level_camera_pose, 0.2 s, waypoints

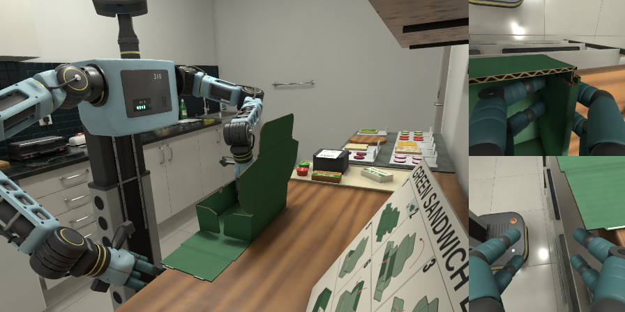R -225 421 578, 46 67 59, 78 1 -62, 59, tips 19 -38 131, 19 38 131, -19 38 131, -19 -38 131. L 39 355 882, 17 94 29, 48 -33 81, 3, tips 18 11 128, 19 -8 126, -19 -8 126, -19 11 129. Base. Camera 1247, -2 25 97, 100 6 0
R444605394546567559578501438059t500500500i500500500m500500500r500500500 L510589470517594529548467581003t500500500i500500500m500500500r500500500 B500500500

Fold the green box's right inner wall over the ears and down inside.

R447599395546567559580497441060 L510589470518594529548466581000t500477486i500524486m500524487r500464471
